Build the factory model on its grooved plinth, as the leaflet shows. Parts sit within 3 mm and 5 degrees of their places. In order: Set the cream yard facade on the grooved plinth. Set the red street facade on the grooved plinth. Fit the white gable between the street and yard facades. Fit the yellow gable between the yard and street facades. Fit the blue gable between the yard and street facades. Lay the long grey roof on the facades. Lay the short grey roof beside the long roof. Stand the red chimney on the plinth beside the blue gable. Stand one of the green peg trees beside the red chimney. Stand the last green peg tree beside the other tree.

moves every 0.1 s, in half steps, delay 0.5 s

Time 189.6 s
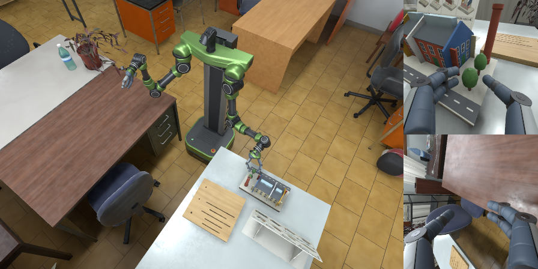C557 R357812560455571445510565575059t500461645i512538646m488538646e398869605 L597898429488536408401505514044t500531645i512470646m488470646e565894542

L493414548
L485410557
L480412569
L477422572
L478438564
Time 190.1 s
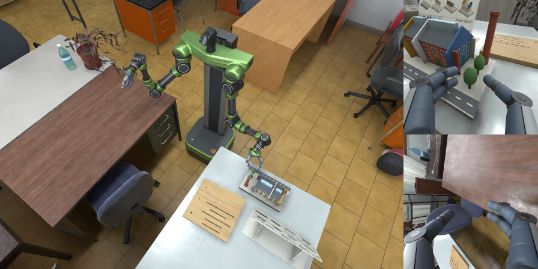C557 R357812560455571445510565576059t500461645i512538646m488538646e398869605 L597894433488536408401505514045t500531645i512470646m488470646e564894543

L483456550
L491474530
hold
L500496506
hold
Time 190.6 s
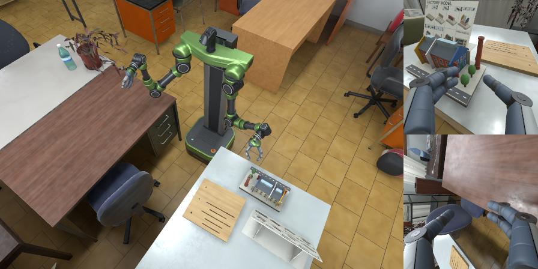C557 R357812560455571445510565575059t500461645i512538646m488538646e398869605 L593875446489536408401505514045t500531645i512470646m488470646e562895547

hold
hold
hold
hold
hold
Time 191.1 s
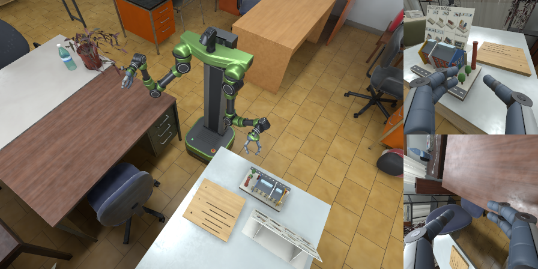C557 R356812560455571445510565575059t500461645i512538646m488538646e398869605 L591870451488536408401505514045t500531645i512470646m488470646e561895548

hold
hold
hold
hold
hold
